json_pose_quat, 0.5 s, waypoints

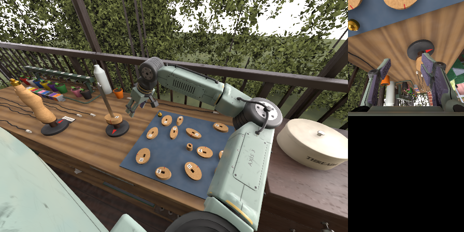R 534 454 140, -5 50 -86, -100 4 8, 68. Base. Camera 228 44 506, 64 40 -66, 53 -85 0
{"arm": {"position": [0.534, 0.454, 0.140], "rotation": [0.158, -0.661, 0.703, 0.209], "gripper": 0.068}, "base": [0.000, 0.000, 0.000]}

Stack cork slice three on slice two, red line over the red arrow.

{"arm": {"position": [0.607, 0.393, 0.120], "rotation": [0.223, -0.351, 0.899, 0.136]}}
